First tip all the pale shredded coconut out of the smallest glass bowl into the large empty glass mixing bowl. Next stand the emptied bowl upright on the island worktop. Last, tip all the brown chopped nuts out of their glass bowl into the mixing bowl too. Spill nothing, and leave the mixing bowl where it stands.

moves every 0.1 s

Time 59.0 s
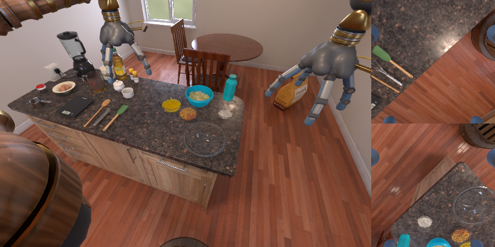C546 R601581356500600500406500534196t500390679i609500679m500609679r391500679e654527268 L435582416500600500594500467196t500610679i610500679m500390679r390500679e371528335

R501499498 L501499498t500499500i499500500m500501500r501500500
L506501499t500494500i494500500m500506500r506500500
L513505501t500488500i488500500m500512500r512500500
L524510503501499499500t500489500i488500500m500511500r512500500
R501500499 L533515504502498498500t500491500i489500500m500511500r511500500
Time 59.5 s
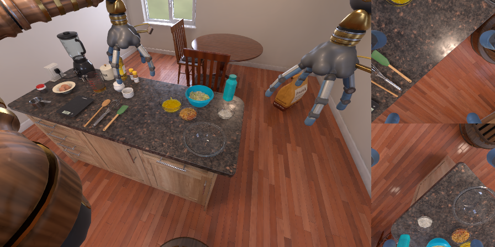C546 R601580356500600500406500534196t500390679i609500679m500609679r391500679e655527268 L443585417501600500595499468176t500597679i597500679m500403679r403500679e374529338

L539518505502498498500t500494500i489500500m500511500r511500500
L541519505502498498500t500495500i489500500m500511500r511500500
L542519505502498498500t500495500i489500500m500511500r511500500
L541519505502498498500t500493500i489500500m500511500r511500500
L541518506502498498500t500492500i489500500m500511500r511500500
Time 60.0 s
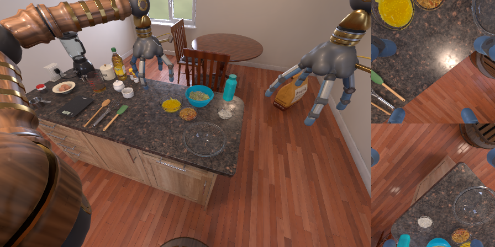C546 R601581356500600500406500534196t500390679i609500679m500609679r391500679e654527268 L465596421504600503596497472149t500588679i581500679m500419679r419500679e383534348

L541519506502498498500t500491500i489500500m500511500r511500500
L541520506502498497500t500491500i488500500m500512500r512500500
L540520505502498497500t500491500i488500500m500512500r512500500
L540520505502498497500t500491500i488500500m500512500r512500500
L540520506503498497500t500491500i488500500m500512500r512500500
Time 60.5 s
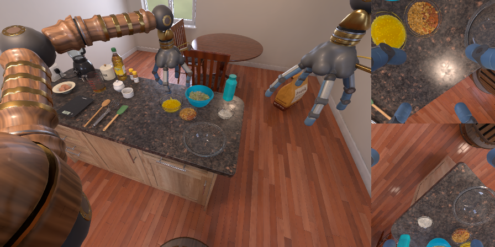C546 R601581356500600500406500534196t500390679i609500679m500609679r391500679e654527268 L487608425508599506597494476118t500573679i563500679m500436679r437500679e396540357

L540520505503498497500t500490500i488500500m500512500r512500500
L540520505502498498500t500488500i488500500m500512500r512500500
L539520506502498497500t500488500i487500500m500513500r513500500
L539521506503498497500t500488500i487500500m500513500r513500500
L539522506503497497500t500487500i487500500m500513500r513500500
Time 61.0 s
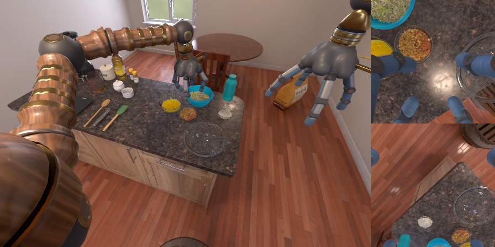C546 R601581356500600500406500534196t500390679i609500679m500609679r391500679e654527268 L509620429512599510597490479081t500556679i545500679m500455679r455500679e410547365

L539522505503497497500t500487500i487500500m500513500r513500500
L538522505503497497500t500487500i494500500m500506500r506500500
L538522505503497496500t500487499i494500499m500506499r506500499
L538523506503497496500t500493499i498500499m500503499r503500499
L537524506504496496500t500494497i487500495m500513495r513500495
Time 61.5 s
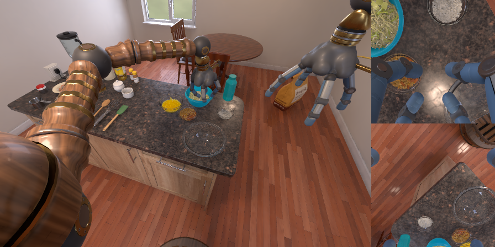C546 R601581356500600500406500534196t500390679i609500679m500609679r391500679e654527268 L531633433517597515598486485052t500538678i534500679m500466679r466500679e426555371

L537524506504496496500t500498500i498500500m500502500r502500500
L536525505504496496500t500497501
L536525505504496495500
L535527505505495494500t500499500i499500500m500501500r501500500
L531529505505494494500t500492497i487500495m500513495r512500495
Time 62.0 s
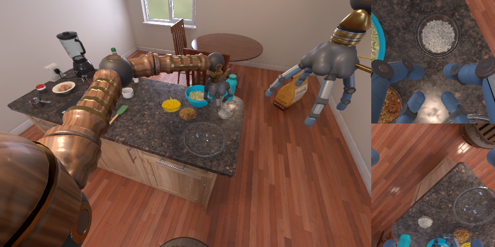C546 R601581356500600500406500534196t500390679i609500679m500609679r391500679e654527267 L551647437523595523597478492046t500534679i531500678m500469678r469500678e441565373

L528531504506493493500t500498500i501500500m500499500r499500500
L520528503506493493500t500500501
L511522500505495494500
L503513500504497495500
Li501500501
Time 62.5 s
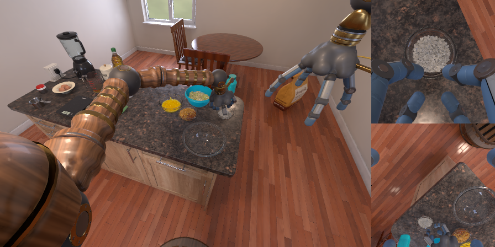C546 R600581356500600500406500534196t500390679i609500679m500609679r391500679e654527267 L559659438529590532595470499046t500533679i532500678m500468678r468500678e445574373

L498499500501499499500
hold
hold
L499504499
L498512499
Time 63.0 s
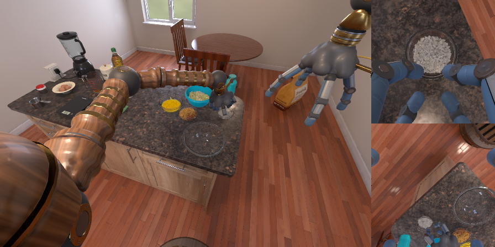C546 R601581356500600500406500534196t500390679i609500679m500609679r391500679e654527268 L559661438529590533595469500046t500533679i533500679m500467678r468500678e445574373

L498523500
L498533501
L499535501
L499531501
L501523501
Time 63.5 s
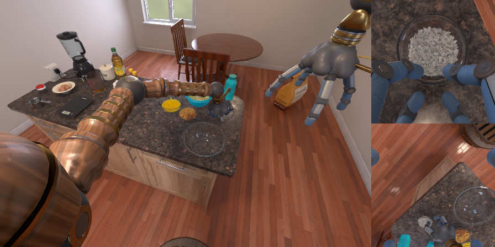C546 R601581356500600500406500534196t500390679i609500679m500609679r391500679e654527267 L559678439529590532595469500046t500533679i533500679m500467678r468500678e448583372

L500518500500500500500t500499500i499500500
L500511500i498500499m500501500r501500500
L499507500t500495498i492500497m500507498r506500498
L499503499t500498500i498500500m500502500r502500500
L499501499t500497499i496500499m500504499r504500499
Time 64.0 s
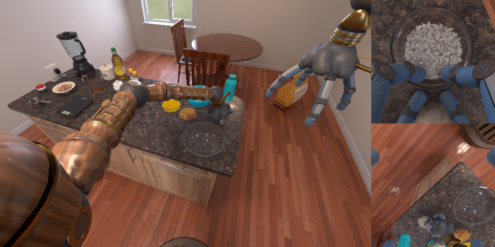C546 R601581356500600500406500534196t500390679i609500679m500609679r391500679e654527267 L560683440529590532595469500039t500529678i528500678m500471678r471500678e450587371

Lt500493497i491500496m500508496r509500496
Lt500498499i497500499m500502499r502500499
Lt500493497i489500495m500511495r511500495
Lt500500502i502500503m500499503r498500503
Lt500495503i496500504m500504504r504500504
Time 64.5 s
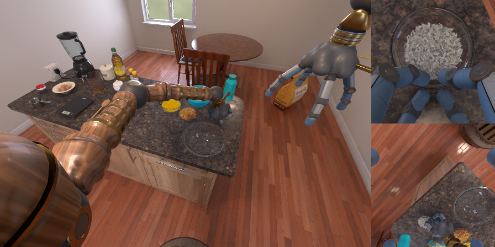C546 R601581356500600500406500534196t500390679i609500679m500609679r391500679e654527267 L560683440529590532595469500027t500524677i521500676m500478676r478500676e450587371

Lt500496503i499500504m500501504r501500504
Lt500492496i488500494m500512494r512500494
Lt500498500i498500500m500502500r502500500
Lt500497499i495500498m500504498r504500498
Lt500492496i488500494m500511495r511500495
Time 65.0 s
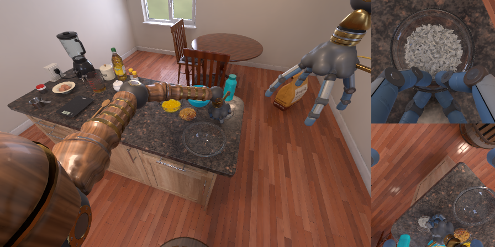C546 R601581356500600500406500534196t500390679i609500679m500609679r391500679e654527267 L560683440529590532595469500015t500517678i515500677m500483677r483500677e450587371

Lt500483490i476500484m500524485r524500485
Lt500485491i478499485m500522486r522500486
Lt500491496i486499492m501514492r514500492
Lt500490494i484499490m501516490r516500490
Lt500488492i481499487m501519487r519501487
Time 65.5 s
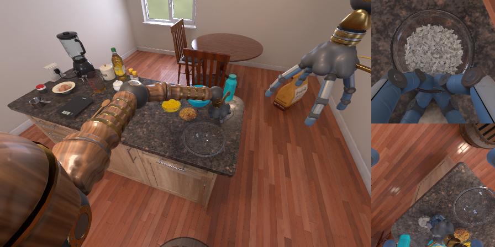C546 R601581356500600500406500534196t500390679i609500679m500609679r391500679e654527267 L560683440529590532595469500005t500513675i511501674m499488675r488499675e450587371

Lt500487491i480499486m501521486r520501486
Lt500486492i479499486r521501486
Lt500486492m501522486
Lt500486491i478499485m501522485r522501485
Lt500485490i477499484m501523484r523501484
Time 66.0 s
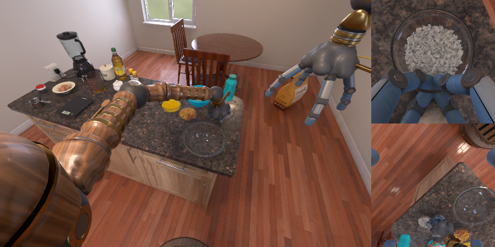C546 R601581356500600500406500534196t500390679i609500679m500609679r391500679e654527267 L560683440529590532595469500005t500512675i510501674m499488675r488499674e450587371

Lm501524484
Lt500484489i476499483m501524483r524501483
L498498498m501525482
L498497498i475499482r525501483
hold
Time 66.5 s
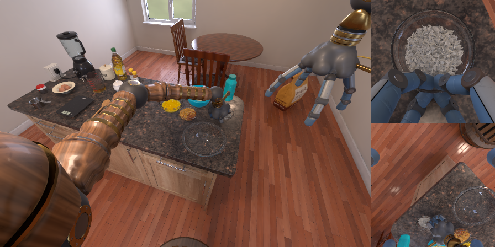C546 R601581356500600500406500534196t500390679i609500679m500609679r391500679e654527267 L560682440529590532595469500004t500512675i510501674m499488675r488499675e450587371

hold
hold
hold
hold
hold
L499495499
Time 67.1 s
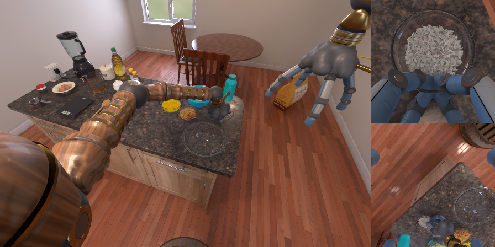C546 R601581356500600500406500534196t500390679i609500679m500609679r391500679e654527267 L560682440529590532595469500004t500512675i510502674m499488675r488499675e450587371

L499489498
L498480498
L498472498
R498499498 L496464496
L496459493
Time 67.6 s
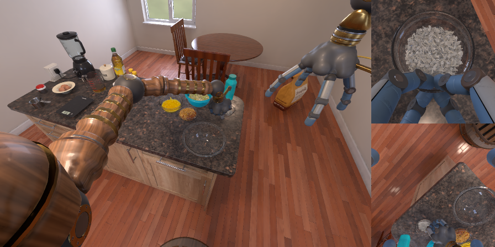C546 R600581356500600500406500534196t500390679i609500679m500609679r391500679e654527267 L559673439529590532595469500004t500512675i510502675m499488675r488499675e447580372

L495458491
L493461490
L493469491
L495479493
L497490495
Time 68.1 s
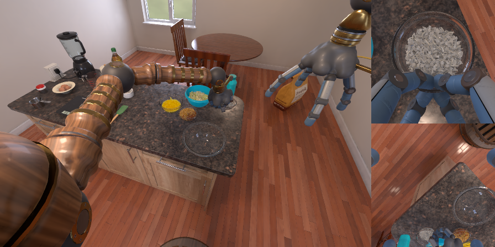C546 R600581356500600500406500534196t500390679i609500679m500609679r391500679e654527268 L556654435529590532595469500004t500512675i510502675m499488675r488499675e441570373

L498496498
hold
hold
L495495490498499499500
L489491480495498498500
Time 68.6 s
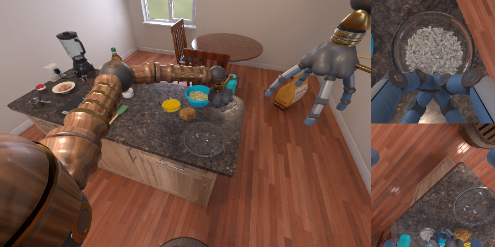C546 R600581356500600500406500534196t500390679i609500679m500609679r391500679e654527267 L555653433529591531595469501004t500512675i510502675m499488675r488499675e439569373

L483487469492497498500
L478485460488496498500
L476485455486496497500
L475487453486496497500
L475490452486496497500
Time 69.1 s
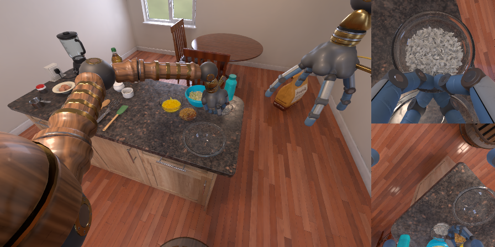C546 R600581356500600500406500534196t500390679i609500679m500609679r391500679e654527267 L545646412531594514593467514004t500512675i510502675m499488675r489499675e423566371

L475494452485496498500
L475497451484495498500
L475499451484495497500
L475502451484495497500
L476504452484495497500e471524487
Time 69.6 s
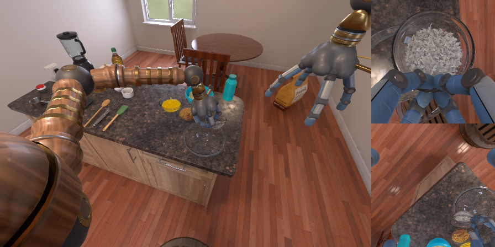C546 R601581356500600500406500534196t500390679i609500679m500609679r391500679e654527268 L533645388535593494590468530004t500512675i510502675m499488675r489499675e405571365

L478504456483495496500
L482503461482494496500
L487500471481494495500
L493498481482493494500
L498495490483493493500
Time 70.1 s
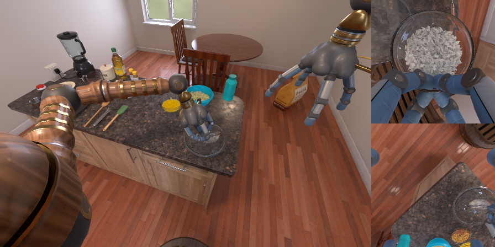C546 R601581356500600500406500534196t500390679i609500679m500609679r391500679e654527268 L524646367545583468582475551004t500512675i510502675m499488675r489499675e392584358

L501493495483493493500
L502492498483492493500
L502492500484492492500
L501492501485493491500
L501493503485492491500
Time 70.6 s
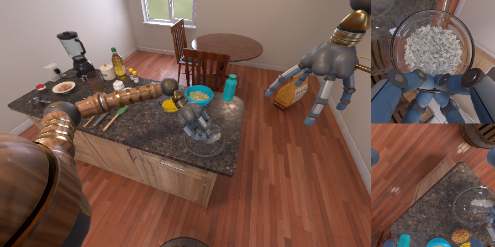C546 R601581356500600500406500534196t500390679i609500679m500609679r391500679e654527268 L525641366561563453571483568004t500512675i510502674m499488675r489499675e388598351

L500495504485492491500
L500496504486492490500
L498496505486492490500
L497496505487493489500
L496497506488493489500
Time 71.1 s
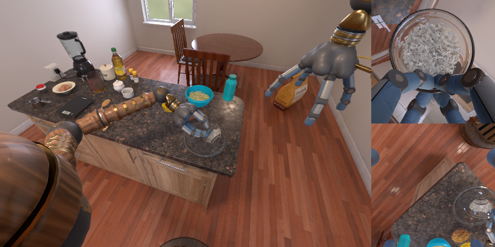C546 R601581356500600500406500534196t500390679i609500679m500609679r391500679e654527268 L525639369578537449557492582004t500512675i510502674m499488675r489499675e386615342

L496497506488493489500
L494496507488493489500
L494495507488493489500
L492493507489493489500
L492492506490493489500
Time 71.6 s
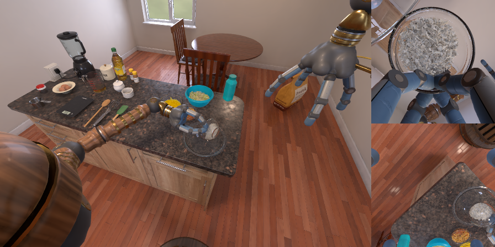C546 R601581356500600500406500534196t500390679i609500679m500609679r391500679e654527268 L523636373588512454546500589004t500512675i510502674m499488675r489499675e386631330

L490491506490493488500
L489490506490493487500
L488489506490493487500
L488488506490493487500
L487489506491493487500
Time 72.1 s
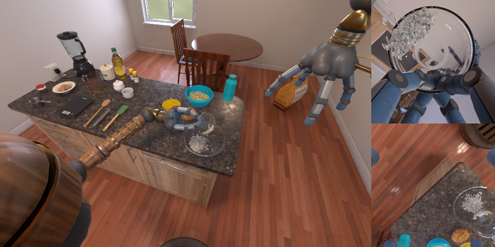C546 R601581356500600500406500534196t500390679i609500679m500609679r391500679e654527268 L517630378593484467535509593004t500512675i510502674m499488675r489499675e389645316

L486490505491493487500
L486492505492493486500
L487493503493493487500
L489495502494495490500
L492496501496497492500
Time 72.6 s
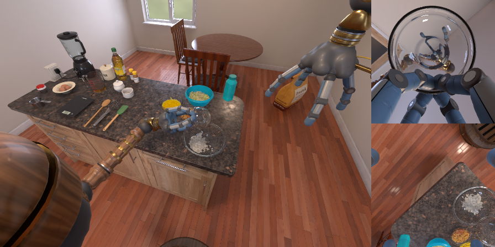C546 R601581356500600500406500534196t500390679i609500679m500609679r391500679e654527268 L509625382589457485525517595004t500512675i510502674m499488675r489499675e395657302

L496498500498498496500
L499498499
hold
L500499498500501499500
hold
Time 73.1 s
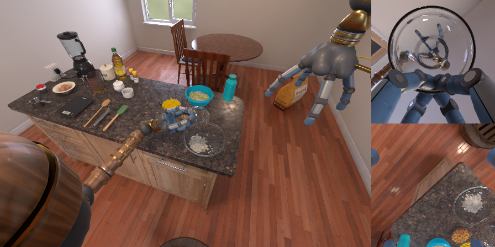C546 R601581356500600500406500534196t500390679i609500679m500609679r391500679e654527268 L508624383588454487524518595004t500512675i510502674m499488675r489499675e396659300

hold
hold
hold
L501499498
hold
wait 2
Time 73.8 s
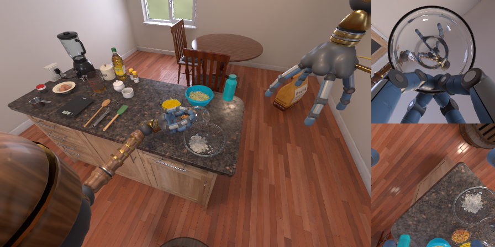C546 R601581356500600500406500534196t500390679i609500679m500609679r391500679e654527268 L508624382588454487524518595004t500512675i510502674m499488675r489499675e396659300

L500499499503500502500
L500499499507501504500
L500498500511502506500
L500498501513503508500
L501499501515503510500
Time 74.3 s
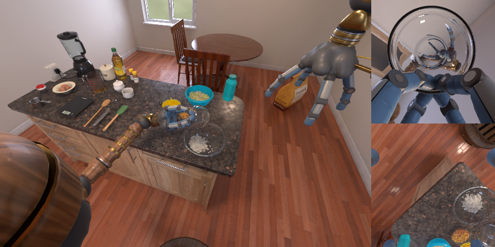C546 R601581356500600500406500534196t500390679i609500679m500609679r391500679e654527268 L509625383591467477526505596004t500512675i510502674m499488675r489499675e393653307

L501499502516503510500
L502499502516503510500
L504499503516503510500
L506501505515504510500
L506502506515504510500
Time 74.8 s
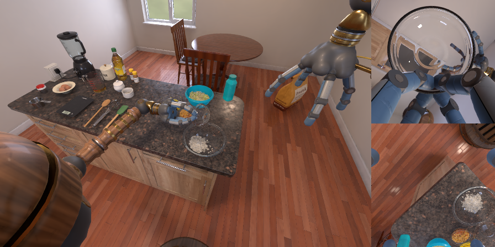C546 R601581356500600500406500534196t500390679i609500679m500609679r391500679e654527268 L511626385593493464534482592004t500512675i510501674m499488675r489499675e387640322

L507503508516503510500
L509503509516503510500
L511504510516503509500
L512505512516503509500
L514507514516503510500
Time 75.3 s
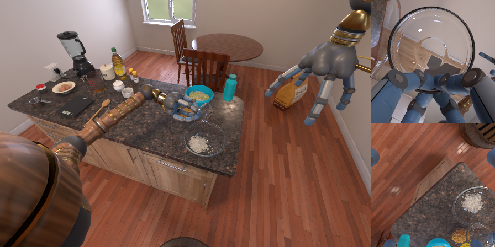C546 R601581356500600500406500534196t500390679i609500679m500609679r391500679e654527268 L516631391589521460545463581004t500512675i510501674m499488675r489499675e388626336

L516508515516502510500
L517510516516502510500
L518511518516503510500
L519511519516503510500
L521513520516502510500
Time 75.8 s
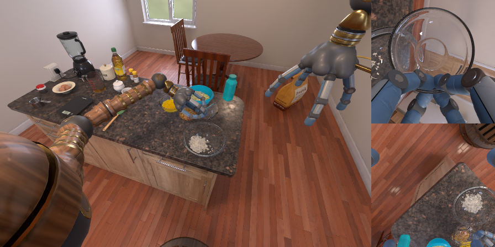C546 R601581356500600500406500534196t500390679i609500679m500609679r391500679e654527268 L526638402580549466558450565004t500512675i510501674m499488675r489499675e395612350

L522514521516502510500
L522514523516503510500
L523515524516503510500
L524517523516502510500
L524517523516502510500
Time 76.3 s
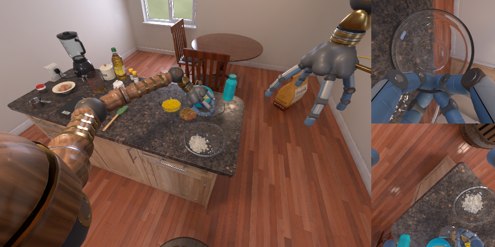C546 R601581356500600500406500534196t500390679i609500679m500609679r391500679e654527267 L538648415567571478571446546004t500512675i510501674m499488675r489499675e409600361

L523517524517503510500
L523518523517503510500
L523518522517502510500
L522518521517502510500
L520518520516502510500
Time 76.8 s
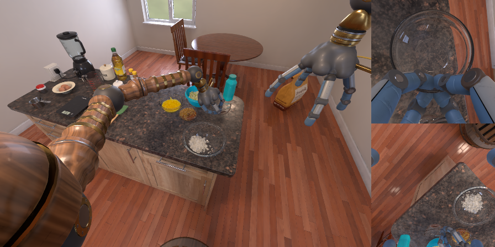C546 R600581356500600500406500534196t500390679i609500679m500609679r391500679e654527267 L550659429552586498583450525004t500512675i510502674m499488675r489499675e427590369

L518517518516503510500
L517517516517503510500
L514517514517502510500
L512518511517502509500
L509521508516503509500
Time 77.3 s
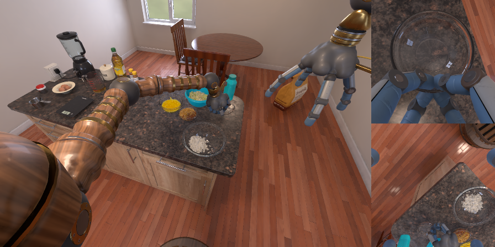C546 R600581356500600500406500534196t500390679i609500679m500609679r391500679e654527267 L558668438537591520592461508004t500512675i510502674m499488675r489499675e443584371

L506524504514503508500
L503523502510501506500
L500520500505500503500
L498517499502500501500
L497514499
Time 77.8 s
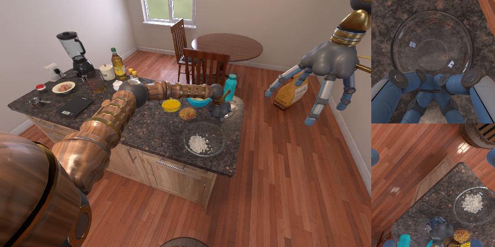C546 R600581356500600500406500534196t500390679i609500679m500609679r391500679e654527267 L560681440529590532595469500004t500512675i510502674m499488675r489499675e450586371

L498509498
L499505498t500487492i481498487m501519487r519501487
L499502499501500500500t500496497i493499496m500507496r507500496
Lt500501500i501500500m500499500r499500500
Lt500501500i501500500m500499500r499500500
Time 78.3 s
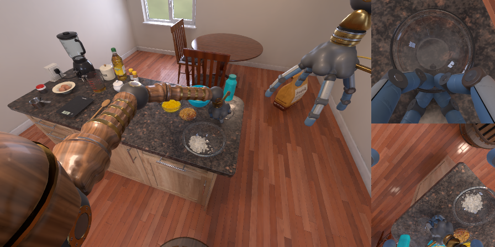C546 R600581356500600500406500534196t500390679i609500679m500609679r391500679e654527267 L560683440529590533595469500008t500514676i511502675m499487675r487499675e450588371

Lt500501500i502500500m500499500r499500500
Lt500502499i502500499m500498499r498500499
Lt500503499i503500499m500497499r497500499
Lt500503500i503499500r497500500
Lt500502500
Lt500502501i504499502m501498502r497500502
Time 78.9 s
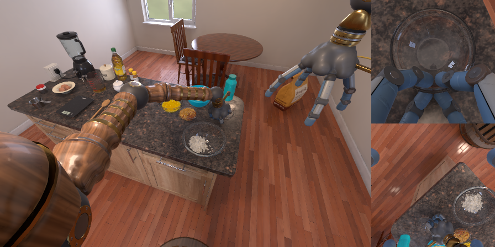C546 R600581356500600500406500534196t500390679i609500679m500609679r391500679e654527267 L560683440529590533595469500015t500518676i515502674m499484674r484499675e450588371

Lt500506502i508499503m501493503r493501503
Lt500513502i515499503m501486503r487501502
Lt500512502i514499502m500487502r487501502
Li510499502m500490502
Lt500503501r495500501
